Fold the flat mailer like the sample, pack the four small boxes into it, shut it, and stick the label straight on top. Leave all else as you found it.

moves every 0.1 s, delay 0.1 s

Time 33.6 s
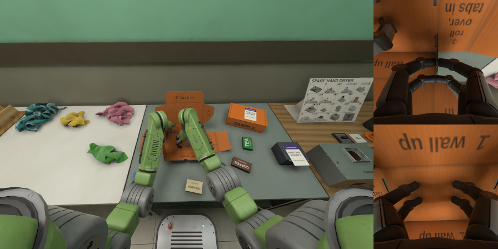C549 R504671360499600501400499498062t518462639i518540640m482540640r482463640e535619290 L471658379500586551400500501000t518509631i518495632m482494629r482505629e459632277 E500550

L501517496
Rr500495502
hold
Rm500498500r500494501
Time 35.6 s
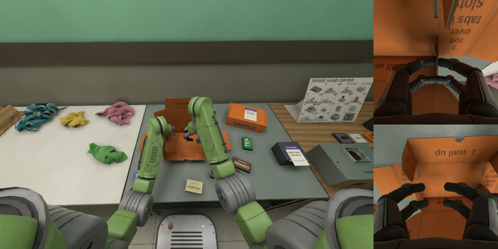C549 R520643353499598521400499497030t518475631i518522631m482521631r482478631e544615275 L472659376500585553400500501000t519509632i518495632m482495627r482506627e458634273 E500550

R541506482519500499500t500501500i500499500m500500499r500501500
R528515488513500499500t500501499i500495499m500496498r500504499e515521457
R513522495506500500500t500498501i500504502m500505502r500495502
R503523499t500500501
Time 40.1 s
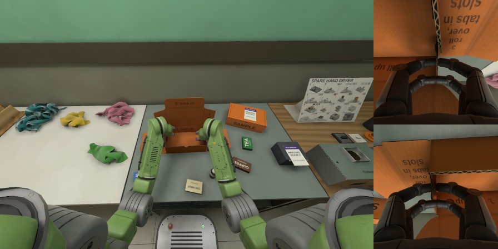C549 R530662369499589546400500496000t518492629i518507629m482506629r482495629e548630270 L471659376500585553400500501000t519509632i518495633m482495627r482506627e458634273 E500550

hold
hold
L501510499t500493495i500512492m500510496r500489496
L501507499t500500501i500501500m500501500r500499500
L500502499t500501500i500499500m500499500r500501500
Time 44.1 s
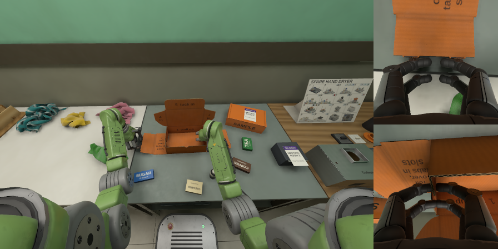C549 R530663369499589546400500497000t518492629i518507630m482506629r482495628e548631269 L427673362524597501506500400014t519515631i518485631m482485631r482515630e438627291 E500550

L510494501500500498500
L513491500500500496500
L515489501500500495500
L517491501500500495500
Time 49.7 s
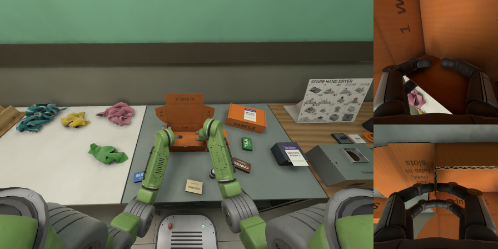C549 R529662368499589545400500497000t518493629i518507630m482506630r482495629e548630270 L470668374487578561497561421016t519516632i518484631m482485631r482515630e459643267 E500550

L499508500
R501506500 L499501500
R501510500 L499493500
L500492500r500500501
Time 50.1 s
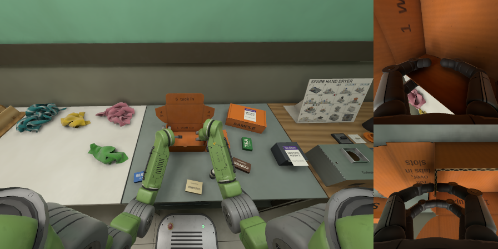C549 R530663368499589545400500497000t518492630i518507629m482506630r482495629e548631269 L470667374486578561497562421015t519515631i518484631m482485631r482515630e459643266 E500550

R500507498 L500494500
L501498504502503500500
L501499507501507499500
R500504499 L500499506501506504500
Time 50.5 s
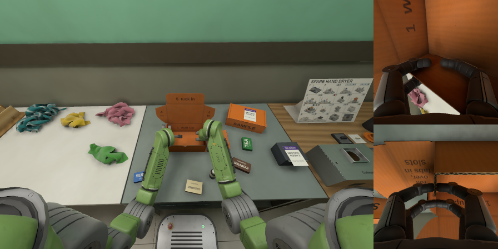C549 R530663369499589546400500497000t518492629i518507629m482506630r482495629e548631269 L470666376490576564494563423015t519515631i518484631m482485631r482515631e458643266 E500550

R500501499 L498499503501502509500
R500498499 L497499501501500513500
R500496499 L496500500500500512500
L497500499500500508500m500501500r500500499
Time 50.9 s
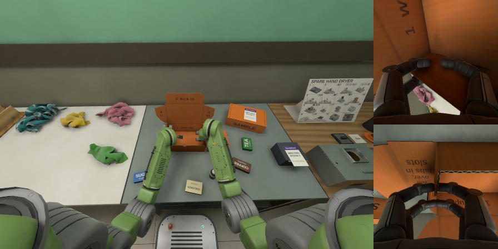C550 R529662368499589545400500497000t518492630i518507630m482505630r482495629e547630269 L469665376481574564484563424015t519515630i518484631m482485631r482515631e459643266 E500550

R500498499 Lt499500500
L499501499
L500503499500500499500
L500506499500500495500
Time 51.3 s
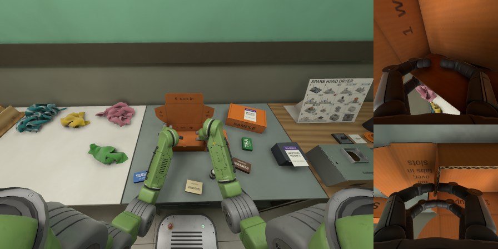C550 R529662368499589545400500497000t518492630i518507630m482505630r482495629e548630269 L469666376479574564483562423014t518515630i518484631m482485631r482515630e459643266 E500550

L501510499500500492500t500500501
L501518499500500494500
L501522499500500497500t500501501
L500522499
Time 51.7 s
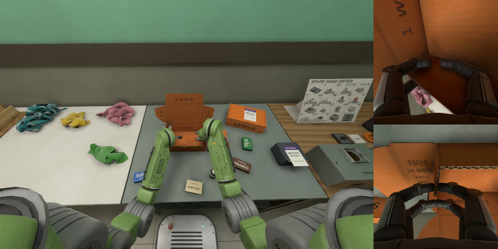C549 R529662368499589545400500497000t518492630i518507630m482505630r482495629e548630270 L469668377486576563489562423014t518515631i518484631m482485631r482515630e459644267 E500550

R500500501500500500500 L500520499501500499500r500500501
L500514500503500498500
L501509500505500496500
Rt500506497i500488492 L500507500
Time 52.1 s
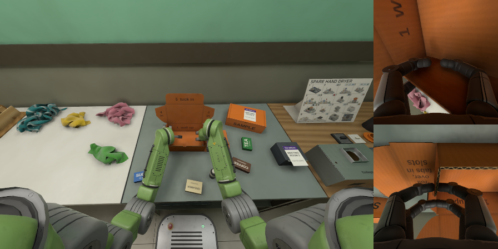C549 R529662368499589545400500497000t518492630i518507630m482505630r482495629e547630270 L470669377488579561490560420015t518515631i518484631m482485631r482515631e459643269 E500550

L500507500505500499500
hold
Lr500499500
Rt500504497i500491494m500492495r500508495
R500497500t500501499i500497498m500497499r500503499
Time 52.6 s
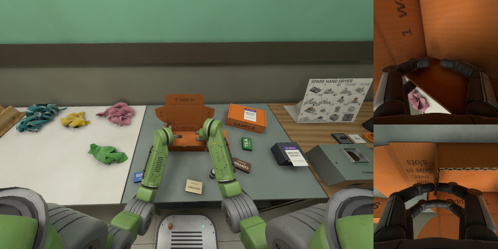C549 R529661368499589545400500497000t518492630i518507630m482505630r482495629e548630269 L470668377490578562492561421015t518515631i518484631m482485631r482515631e458643268 E500550

R500494500t500499500i500501500m500501500r500499500
R500489500t500499500m500501500 Lr500500499
R501484498t500498500i500502500m500502500r500498500
R506473490499502501500t500498500i500502500r500498500
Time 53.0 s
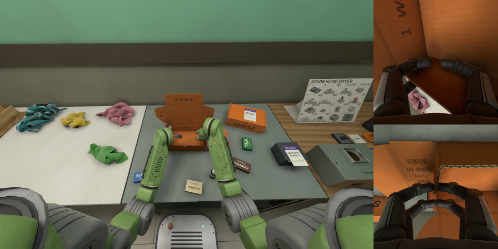C549 R530659368499589545400500497001t518491630i518508631m482507631r482493630e547630270 L470668377490578562492561421015t518515631i518484631m482485631r482514631e458643267 E500550

R513466482498505502500t500494500i500506500m500506500r500494500 Lr500501500
R522474486495516504500t500495500m500507500r500493500 Lm500499500
R528490494491526508500 L499508499504500500500
R532502503489533510500
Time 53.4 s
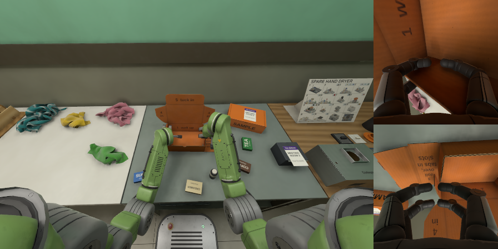C549 R535648363500590543400497507011t518486630i518513631m482512630r482489630e548626269 L470668377490578562492561421015t518515631i518484631m482485631r482515630e458643268 E500550

R533507506488535511500
R534509507488536510500
R534509507488536510500
R533509507489536510500
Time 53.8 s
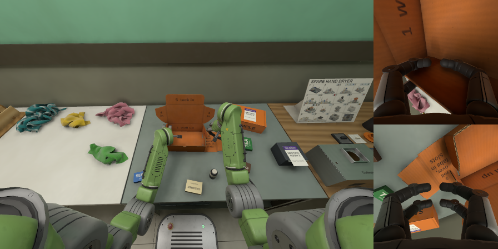C549 R548650365503596527417488554014t518485630i518515631m482515631r482485630e550622278 L470668377490578562492561421015t518515631i518484631m482485631r482515630e458643267 E500550

R533509507489535511500
R534509506489535511500 Lr500501501
R534509506489535511500
R534509506489536510500
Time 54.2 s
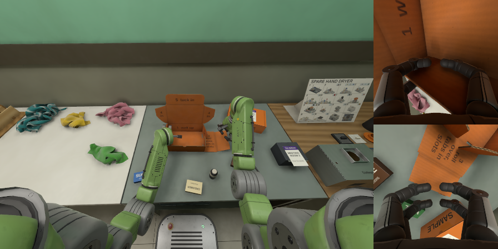C549 R564655367495600508462491592014t518485630i518515631m482515631r482485630e559618292 L470668377490578562492561421015t518515631i518484631m482485631r482515631e458643267 E500550

R532508506490533509500e521491521
R520505503494521506500e514494511
Re505498504
R499500499
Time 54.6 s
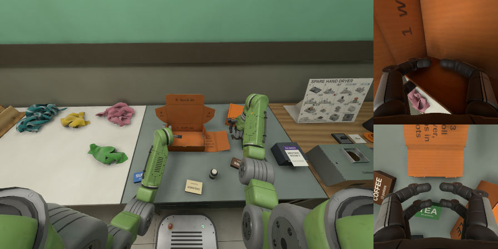C549 R574658369485599500500500600014t518485630i518515631m482515631r482485630e564615297 L470668377490578562492561421015t518515631i518484631m482485631r482516631e458643267 E500550

hold
hold
Lr500500499
hold
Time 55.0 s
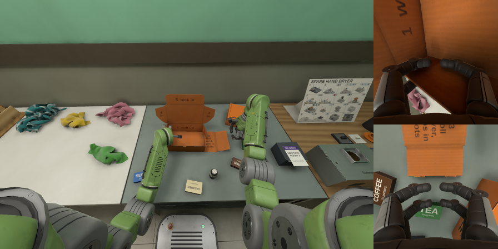C549 R574658369486599500500500600014t518485630i518515631m482515631r482485630e564616297 L470668377490578562492561421015t518515631i518484631m482485631r482515631e458643267 E500550

R498500500 Lr500499499
hold
hold
hold
R499513497500501505500
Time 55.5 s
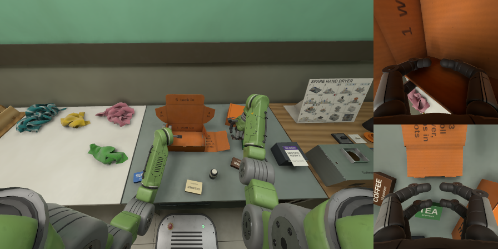C549 R574658369486599500500500600014t518485630i518515631m482515631r482485630e564616297 L470668377490578562492561421015t518515631i518484631m482485631r482515630e458643267 E500550

R500527495500502510500
R500530496500501508500 Lr500500501
R500524499500500504500
R499521499
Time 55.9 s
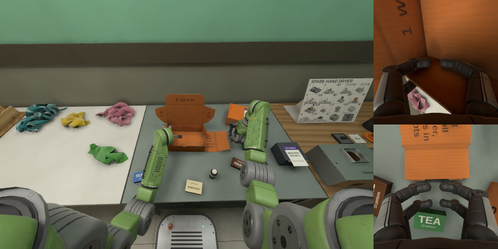C549 R574666368477597500501500600014t518485630i518515631m482515631r482485630e566621296 L470668377490578562492561421015t518515631i518484631m482485631r482515630e458643267 E500550

R498518499
R496510500
R493501500
R490495500500500502500
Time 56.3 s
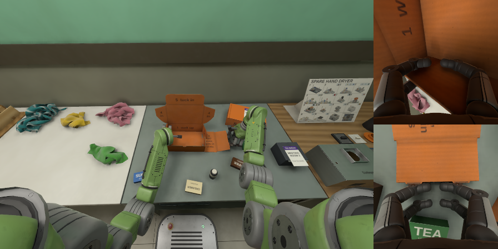C549 R573673368476597500501500600014t518485630i518515631m482515631r482485630e566624295 L470668377490578562492561421015t518515631i518484631m482485631r482515631e458643267 E500550

R487491499500501504500
R484490499500501505500t500499502
R482493499500500505500 Lm500501500
R478501500500500508500 Lr500501499
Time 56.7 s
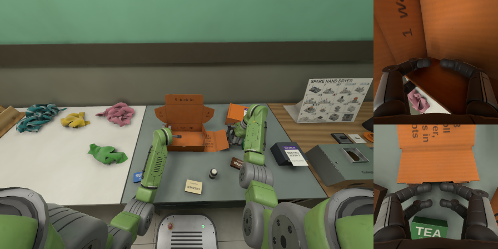C549 R570669368471596501501500600013t518486629i518515631m482515631r482485630e566623296 L469668377491578562492561421015t518515631i518484631m482485631r482515631e457643267 E500550

R475510500500501510500t501498503
R479509501500500510500t501499501
R482505500499500510500
R486493500498499509500i500501500
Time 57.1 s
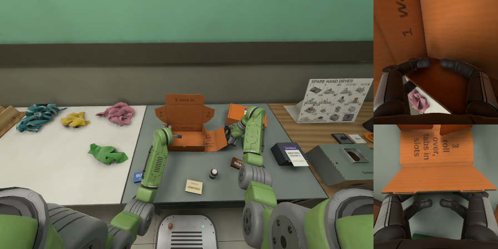C549 R562671368459591500501500600014t519484631i518515630m482515631r482485630e566625295 L470668377490578562492561421015t518515631i518484631m482485631r482515630e458643267 E500550

R489480500498499507500
R487472500498499506500
R483471500498499505500t500501500 Lr500499501
R476472500498499505500
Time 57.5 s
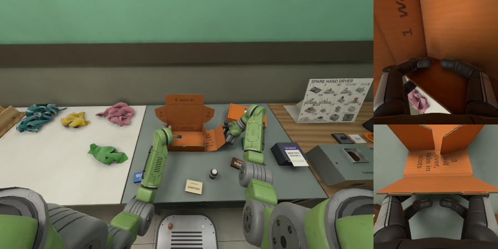C549 R556665368449586497500503600015t519484632i518515631m482515631r482485630e566623297 L470668377490578562492561421015t518515631i518484631m482485631r482516630e458643267 E500550

R470474500498499505500t499501499
R464479500498499506500i500499500
R461486501498499506500e488498504
R461493501499498505500e488501502 Lm500499500
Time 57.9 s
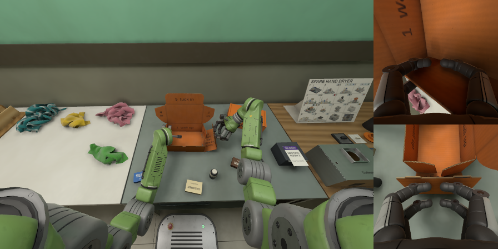C549 R543654368442582494498506600014t518485631i518515630m482515631r482485630e562620299 L470668377491578562492561421015t518515631i518484631m482485631r482515631e458643267 E500550

R465498500499499504500
R477501500499499503500
R491501500
R499500500500500501500m500501501 Lr500500499
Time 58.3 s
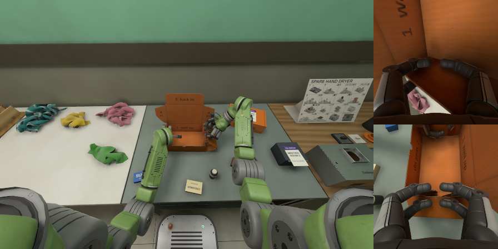C549 R531652368439579492496507600014t518485631i518515630m482514630r482485630e559621299 L470668377490578562492561421015t518515631i518484631m482485631r482515631e458643267 E500550

hold
Lm500501500
R503500500501501496500t500495500i500505500m500506501r500495500
R511497501503502487500t500490500i500510500m500513501r500490500 Lr500501500
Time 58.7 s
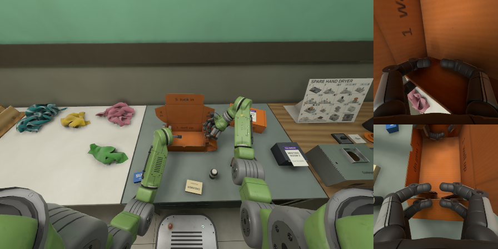C549 R531652368439579492496507600014t518485631i518515630m482515630r482485630e559621299 L470668377490578562492561421015t518515631i518484631m482485631r482515630e458643267 E500550

R517494501505503479500t500486500i500515500m500521500r500485500
R519494501505503474500m500520500
R518496501503502473500m500508500e487484495 Le498504492
R517499501501501473500m500499500e486479496 Le498505492
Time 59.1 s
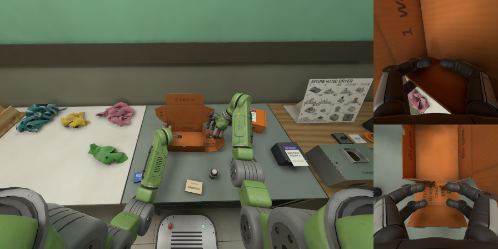C549 R539651369464593500501501600041t518471631i518528631m482534631r482472630e555617297 L470668377490578562492561421015t518515631i518484631m482485631r482515630e458643267 E500550

R513501500500500477500m500495500e487481496 Le498505492
R507501499500499487500 Lr500500501
R503500500500500495500
R501500500500500499500
